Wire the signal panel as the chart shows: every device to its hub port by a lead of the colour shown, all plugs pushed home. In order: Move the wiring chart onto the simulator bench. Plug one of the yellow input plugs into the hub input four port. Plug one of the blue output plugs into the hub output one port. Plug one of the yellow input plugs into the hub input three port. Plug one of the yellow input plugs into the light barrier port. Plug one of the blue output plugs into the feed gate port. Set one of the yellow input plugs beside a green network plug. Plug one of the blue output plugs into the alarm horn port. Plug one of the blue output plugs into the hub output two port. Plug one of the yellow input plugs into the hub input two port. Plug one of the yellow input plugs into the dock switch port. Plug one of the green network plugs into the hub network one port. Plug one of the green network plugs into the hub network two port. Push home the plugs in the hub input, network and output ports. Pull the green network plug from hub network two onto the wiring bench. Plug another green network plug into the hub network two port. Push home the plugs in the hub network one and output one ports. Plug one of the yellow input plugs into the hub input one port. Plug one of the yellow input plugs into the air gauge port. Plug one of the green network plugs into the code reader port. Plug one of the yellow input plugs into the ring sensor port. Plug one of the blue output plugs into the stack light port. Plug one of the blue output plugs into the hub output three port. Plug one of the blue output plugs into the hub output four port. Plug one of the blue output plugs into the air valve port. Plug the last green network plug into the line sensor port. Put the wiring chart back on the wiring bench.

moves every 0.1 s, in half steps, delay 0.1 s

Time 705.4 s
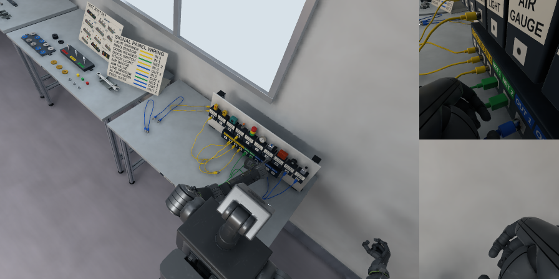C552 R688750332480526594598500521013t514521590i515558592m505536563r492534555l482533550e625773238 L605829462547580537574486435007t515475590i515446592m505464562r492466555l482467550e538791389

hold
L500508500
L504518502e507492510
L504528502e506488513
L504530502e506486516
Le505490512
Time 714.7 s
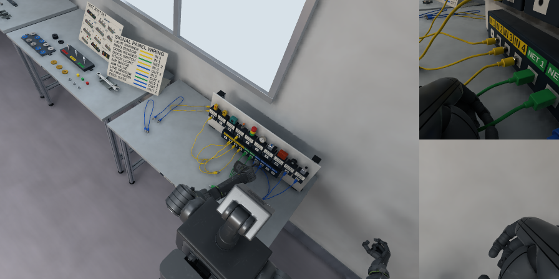C552 R688750332480526594598500521013t514521590i515558592m505536563r492534555l482533550e625773238 L591838461547580537574486434000t515469590i516457591m505463559r492466553l483467548e526798385

Lm500500497r499500498l500500498
Lr500500498l500500498
Lm500500498r500500498
Lm500500498r500499498l500500498
Lm500500498r500499498
L499498499m500500498l500499499e486492526
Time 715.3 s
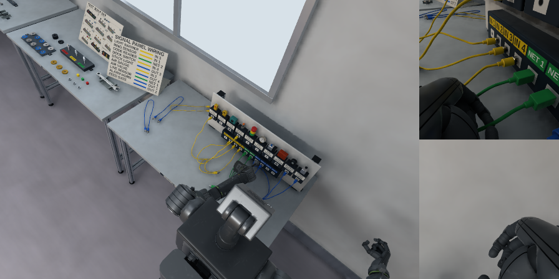C552 R688750332480526594598500521013t514521590i515558592m505536563r492534555l482533550e625773238 L591838461547580537574486434000t515469590i516457591m505463554r492466549l482467544e526798385

Lm500499498r500499499e474484551
Ll500499499e463474572
Le462464580
L496500501r500499499e467458582
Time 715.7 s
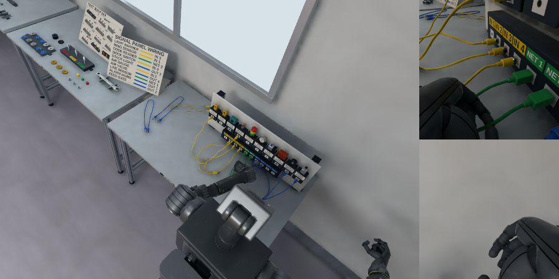C552 R687750332480526594598500521013t514521590i515558592m505536563r492534555l482533550e625773238 L592838461547580537574486434000t515469590i516457591m505462552r492465548l482465543e523797391

Le474450581
Le481444577
Le487440574
L492496500496502498500e484440569
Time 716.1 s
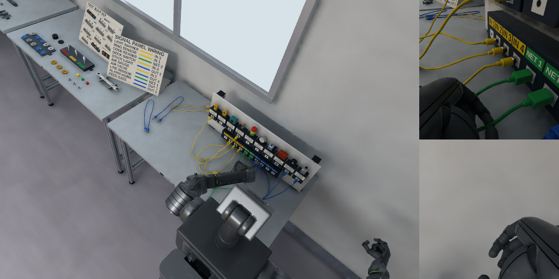C552 R687750332480526594598500521013t514521590i515558592m505536563r492534555l482533550e625773238 L592838461548580538574487434000t515469590i516457591m505462552r492464547l482465543e519790403

L482482492492508494500e462454556
L474466483488514490500e438466545
L470454476482518486500
L466448469481520485500
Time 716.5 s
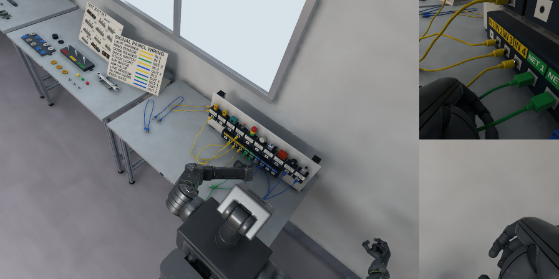C552 R688750332480526594598500521013t514521590i515558592m505536563r492534555l482533550e625773238 L590835460552579533571482432000t515469590i516457592m505462552r492464547l482465543e514783412

L465444464480522483500
L466442466481522482500
L467444470481524482500
L467446470480524483500
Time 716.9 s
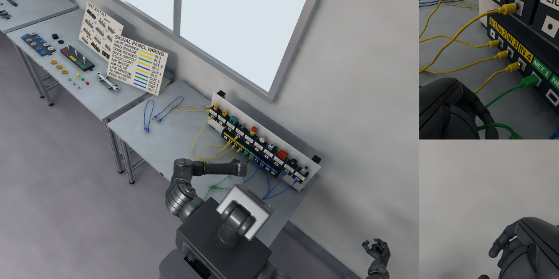C552 R687750331480526594598500521013t514521590i515558592m505536563r492534555l482533550e625773238 L585827454561577519562469428000t515469590i516457592m505462552r492464547l482465543e501780416

L468446467480524483500
L465444464479526486500
L463444463479526486500
L463444463479526486500
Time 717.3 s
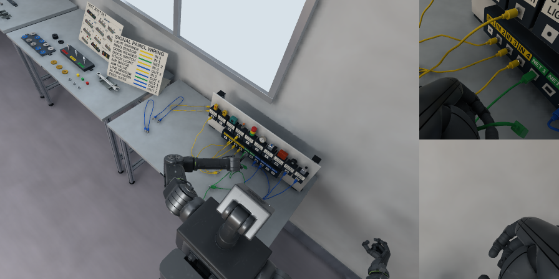C552 R687750332480526594598500521013t514521590i515558592m505536563r492534555l482533550e625773238 L581819449568573503550457425000t515469590i516457592m505462552r492464547l482465543e490776418

L463446463477526486500e434452511
L463446463477526486500
L463446463476526489500
L462444464476526489500
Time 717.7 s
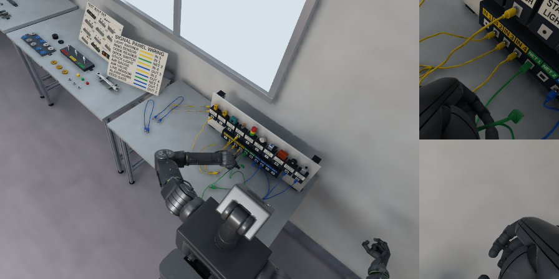C552 R687750332480526594598500521013t514521590i515558592m505536563r492534555l482533550e625773238 L576811443572568486537446424000t515469590i516457592m505462552r492464547l482465543e479770419

L462444464479528492500
L460444468482528492500
L459446470487528495500
L457446471490528495500
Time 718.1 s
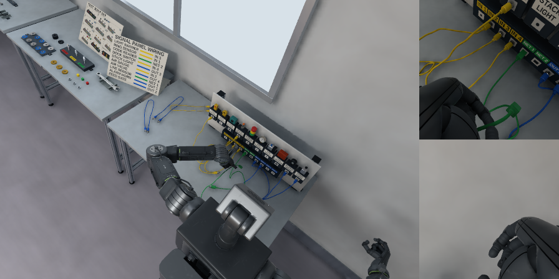C552 R687750332480526594598500521013t514521590i515558592m505536563r492534555l482533550e625773238 L570803437571563470524437426000t515469590i516457592m505462552r492464547l482465543e471762420

L456446472493530498500
L456444472493530498500
L456444472493530498500
L454444474493528498500
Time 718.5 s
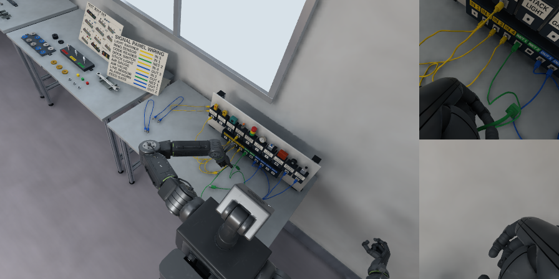C552 R687750332480526594598500521013t514521590i515558592m505536563r492534555l482533550e625773238 L563795433567561457513434426000t515469590i516457592m505462552r492464547l482465543e463754419

L456446472493528498500
L454444474494528497500
L456446472496530498500
L457448474494528500500
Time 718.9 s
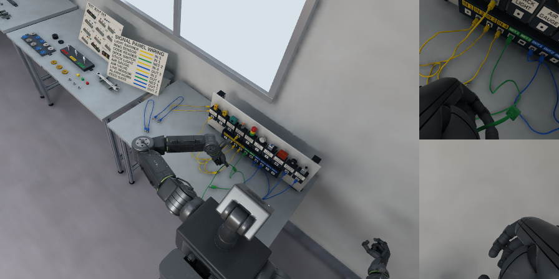C552 R687750332480526594598500521013t514521590i515558592m505536563r492534555l482533550e625773238 L557787429560559446502431427000t515469590i516457592m505462552r492464547l482465543e457746417

L464454479494524500500
L471464483496520498500
L482476489
hold
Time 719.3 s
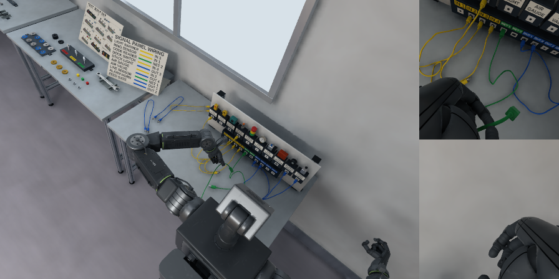C552 R687750332480526594598500521013t514521590i515558592m505536563r492534555l482533550e625773238 L551781425553557438493430429000t515469590i516457592m505462552r492464547l482465543e453739415

hold
hold
hold
hold
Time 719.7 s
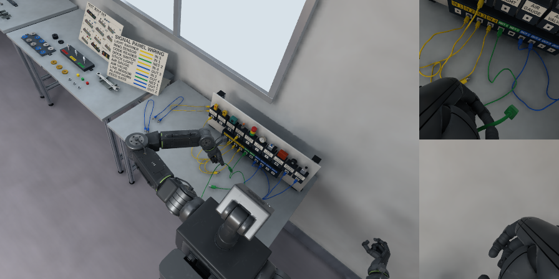C552 R687750332480526594598500521013t514521590i515558592m505536563r492534555l482533550e625773238 L550780425552557437492429430000t515469590i516457592m505462552r492464547l482465543e452737415

hold
hold
hold
hold
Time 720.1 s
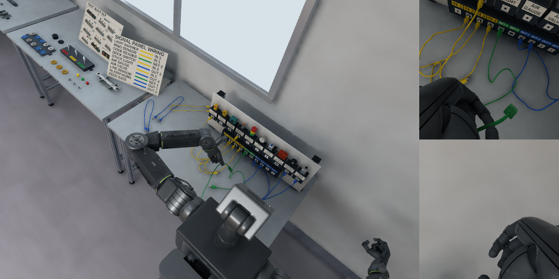C552 R687750332480526594598500521013t514521590i515558592m505536563r492534555l482533550e625773238 L550780425552557437492429430000t515469590i516457592m505462552r492464547l482465543e452737415

hold
hold
hold
hold
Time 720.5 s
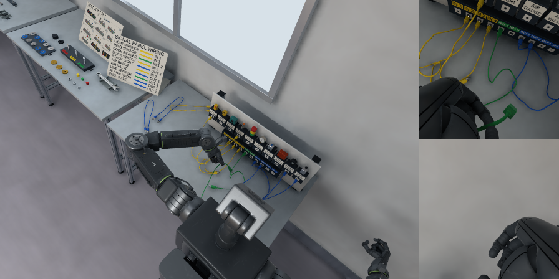C552 R687750332480526594598500521013t514521590i515558592m505536563r492534555l482533550e625773238 L550780425552557437492429430000t515469590i516457592m505462552r492464547l482465543e452737415

hold
hold
hold
hold
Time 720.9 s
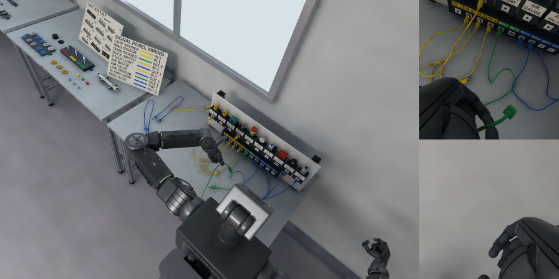C552 R687750332480526594598500521013t514521590i515558592m505536563r492534555l482533550e625773238 L550780425552557437492429430000t515469590i516457592m505462552r492464547l482465543e452737415

hold
hold
hold
hold
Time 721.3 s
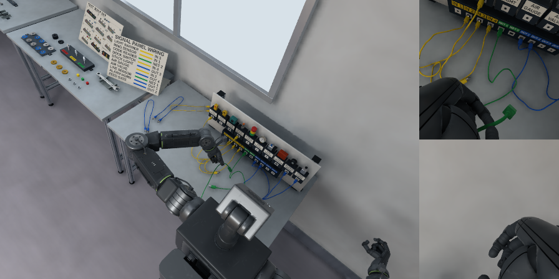C552 R687750332480526594598500521013t514521590i515558592m505536563r492534555l482533550e625773238 L550780425552557437492429430000t515469590i516457592m505462552r492464547l482465543e452737415

hold
hold
L483474496500494494500
L466450496499490487500
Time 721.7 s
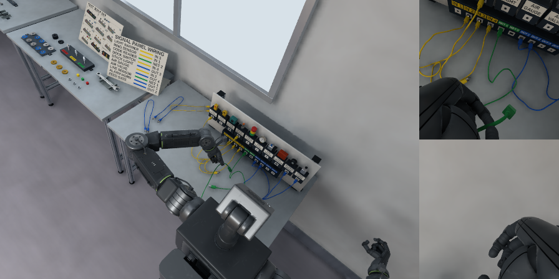C552 R687750332480526594598500521013t514521590i515558592m505536563r492534555l482533550e625773238 L550780425552557437492429430000t515469590i516457592m505462552r492464547l482465543e452737415

L454428494499486482500
L447418492500484479500
L447414492498482477500
L448414493500482476500
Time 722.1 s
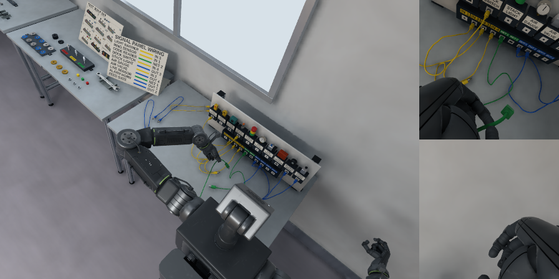C552 R687750332480526594598500521013t514521590i515558592m505536563r492534555l482533550e625773238 L544770424561552440490430429000t515469590i516457592m505462552r492464547l482465543e445724408

L448416493500482476500
L446416495500482476500
L446416495500484476500
L446414495503484476500
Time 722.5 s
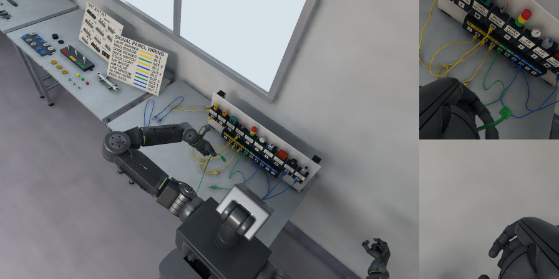C552 R687750332480526594598500521013t514521590i515558592m505536563r492534555l482533550e625773238 L537757424573544447489431428000t515469590i516457592m505462552r492464547l482465543e438710394

L452414498505484476500
L456414499511484476500
L463416504519486480500
L467418508528486483500
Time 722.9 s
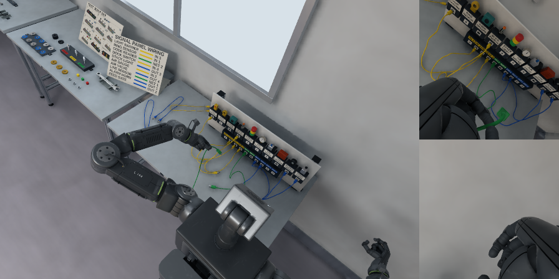C552 R687750332480526594598500521013t514521590i515558592m505536563r492534555l482533550e625773238 L530743424582536455487435425000t515469590i516457592m505462552r492464547l482465543e432707380

L470418511533486486500
L474418513536484486500
L475418514536484486500
L478418515536484486500
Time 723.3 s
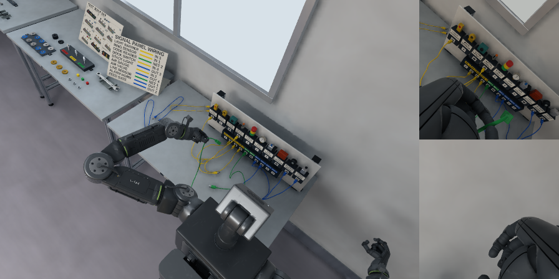C552 R687750332480526594598500521013t514521590i515558592m505536563r492534555l482533550e625773238 L526731426588536468489450414000t515469590i516457592m505462552r492464547l482465543e429707370

L477420516535482485500e488522463
L478420517535482485500e489522467
L478420517535480485500e491518470
L478422517535480485500e493514471
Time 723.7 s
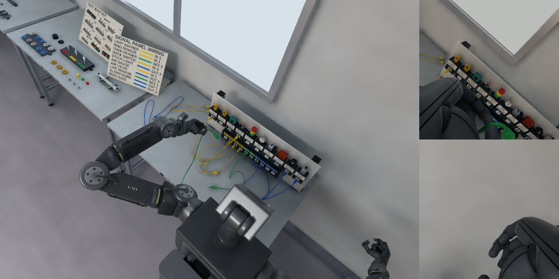C552 R687750332480526594598500521013t514521590i515558592m505536563r492534555l482533550e625773238 L523719429592534483494467406000t515469590i516457592m505462552r492464547l482465543e428709363

L476422519535478485500e494512473
L475426523535478485500e495514480
L472434531530480486500e495518494
L468444540525482488500e497516506
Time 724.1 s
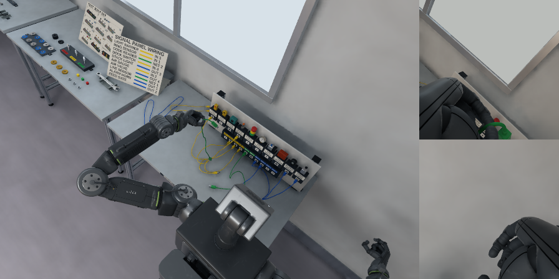C552 R687750332480526594598500521013t514521590i515558592m505536563r492534555l482533550e625773238 L520707433596528499503485401000t515469590i516457592m505462552r492464547l482465543e427711359

L467460549e496516520
L464474555
L463486561
L462494562501498499500
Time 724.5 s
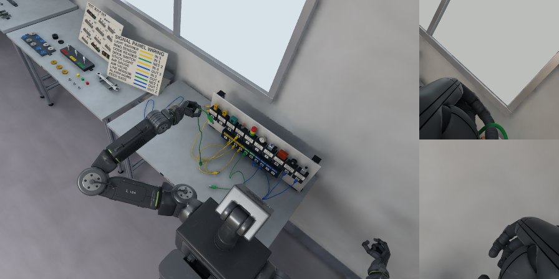C552 R687750332480526594598500521013t514521590i515558592m505536563r492534555l482533550e625773238 L515701441597525507509493401000t515469590i516457592m505462552r492464547l482465543e426714362

L463498563
L465498562
L465500562
L465500562
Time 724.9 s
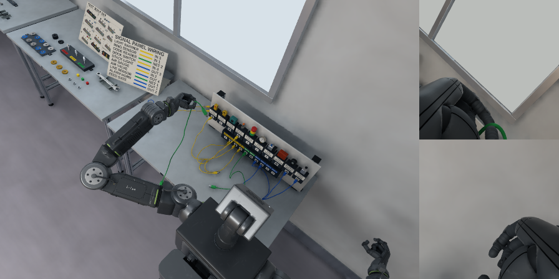C552 R687750332480526594598500521013t514521590i515558592m505536563r492534555l482533550e625773238 L509700450597524507509493401000t515469590i516457592m505462552r492464547l482465543e426718368

L465500562
L465500562
L465500562
L465498559
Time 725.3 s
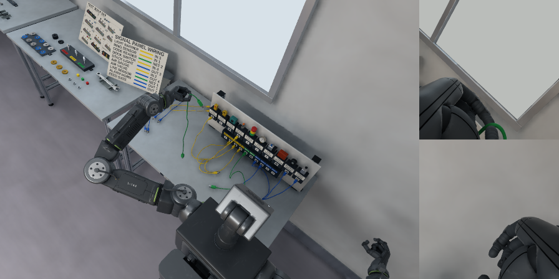C552 R687750332480526594598500521013t514521590i515558592m505536563r492534555l482533550e625773238 L504700460597524507509493401000t515469590i516457592m505462552r492464547l482465543e427721375

L469498552
L475500541
L485500525
hold
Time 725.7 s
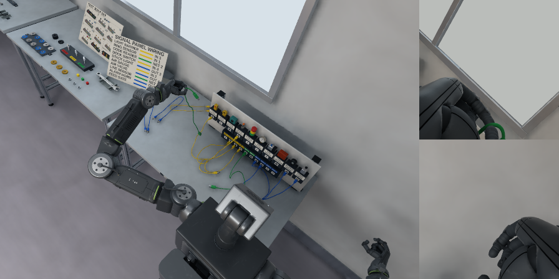C552 R687750332480526594598500521013t514521590i515558592m505536563r492534555l482533550e625773238 L500700468597524507509493401000t515469590i516457592m505462552r492464547l482465543e429723381

hold
L499498499
L499498499
hold
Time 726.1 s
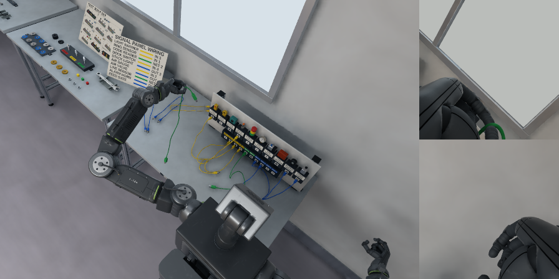C552 R687750332480526594598500521013t514521590i515558592m505536563r492534555l482533550e625773238 L499700469597524507509493401000t515469590i516457592m505462552r492464547l482465543e429723382

hold
hold
hold
hold
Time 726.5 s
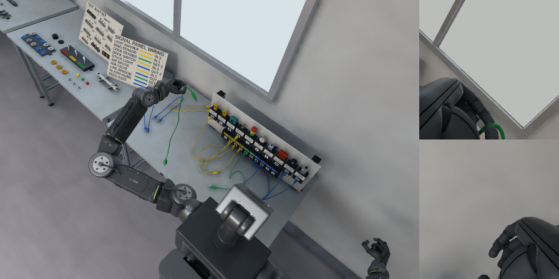C552 R687750332480526594598500521013t514521590i515558592m505536563r492534555l482533550e625773238 L499700469597524507509493401000t515469590i516457592m505462552r492464547l482465543e429723382

hold
hold
hold
hold
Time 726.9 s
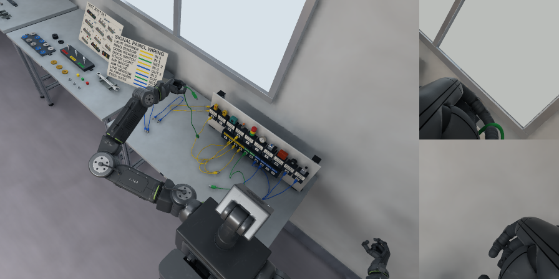C552 R687750332480526594598500521013t514521590i515558592m505536563r492534555l482533550e625773238 L499700469597524507509493401000t515469590i516457592m505462552r492464547l482465543e429723382

hold
hold
hold
hold
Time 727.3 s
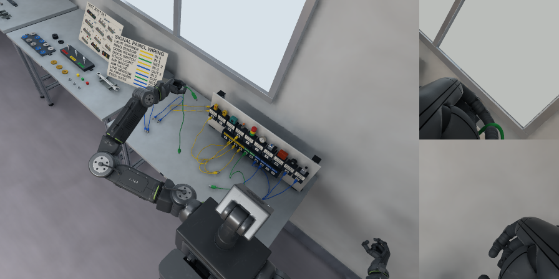C552 R687750332480526594598500521013t514521590i515558592m505536563r492534555l482533550e625773238 L499700469597524507509493401000t515469590i516457592m505462552r492464547l482465543e429723382

hold
hold
hold
hold
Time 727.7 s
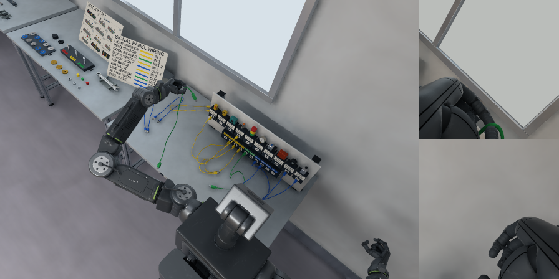C552 R687750332480526594598500521013t514521590i515558592m505536563r492534555l482533550e625773238 L499700469597524507509493401000t515469590i516457592m505462552r492464547l482465543e429723382

hold
hold
hold
hold
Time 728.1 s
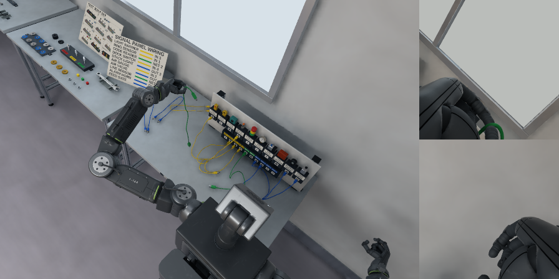C552 R687750332480526594598500521013t514521590i515558592m505536563r492534555l482533550e625773238 L499700469597524507509493401000t515469590i516457592m505462552r492464547l482465543e429723382

hold
hold
hold
hold
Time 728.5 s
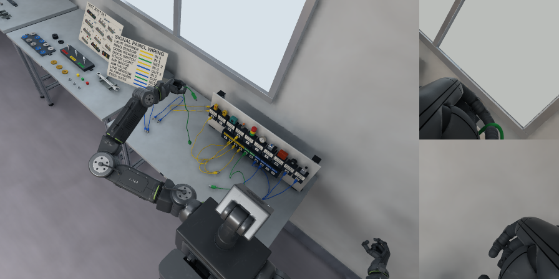C552 R687750332480526594598500521013t514521590i515558592m505536563r492534555l482533550e625773238 L499700469597524507509493401000t515469590i516457592m505462552r492464547l482465543e429723382

hold
hold
hold
hold
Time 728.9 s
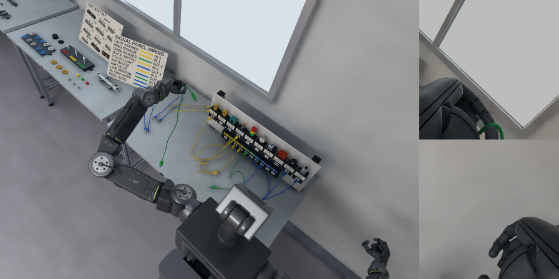C552 R687750332480526594598500521013t514521590i515558592m505536563r492534555l482533550e625773238 L499700469597524507509493401000t515469590i516457592m505462552r492464547l482465543e429723382

hold
hold
hold
hold
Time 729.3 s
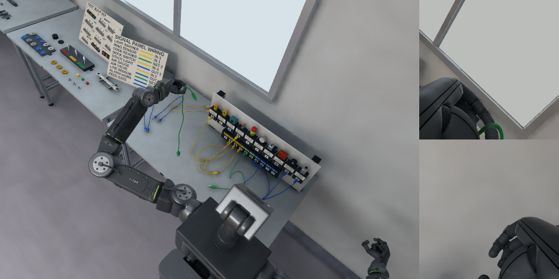C552 R687750332480526594598500521013t514521590i515558592m505536563r492534555l482533550e625773238 L499700469597524507509493401000t515469590i516457592m505462552r492464547l482465543e429723382

hold
hold
hold
hold
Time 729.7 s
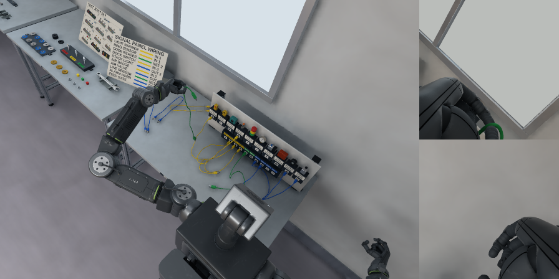C552 R687750332480526594598500521013t514521590i515558592m505536563r492534555l482533550e625773238 L499700469597524507509493401000t515469590i516457592m505462552r492464547l482465543e429723382

hold
hold
hold
hold
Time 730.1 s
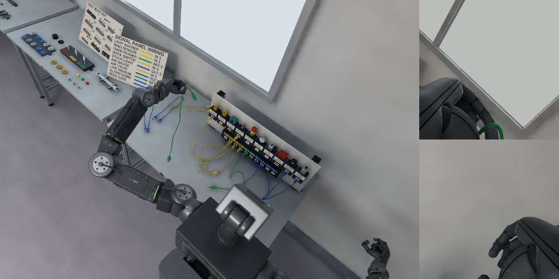C552 R687750332480526594598500521013t514521590i515558592m505536563r492534555l482533550e625773238 L499700469597524507509493401000t515469590i516457592m505462552r492464547l482465543e429723382

hold
hold
hold
hold
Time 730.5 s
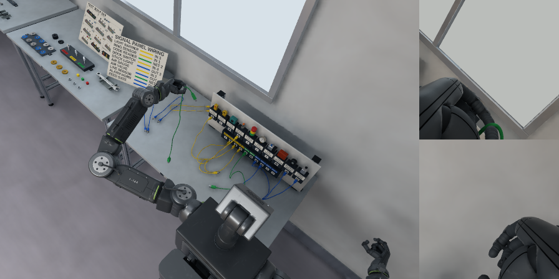C552 R687750332480526594598500521013t514521590i515558592m505536563r492534555l482533550e625773238 L499700469597524507509493401000t515469590i516457592m505462552r492464547l482465543e429723382

hold
hold
hold
hold
